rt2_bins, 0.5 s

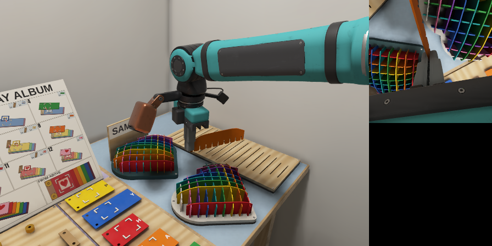R 528 405 107, 0 -1 -100, -91 -41 0, 1. Base. Camera -108 450 482, 90 -4 -44, -3 -100 3

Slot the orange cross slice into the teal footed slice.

0 49 151 118 127 128 69 255 128 128 128
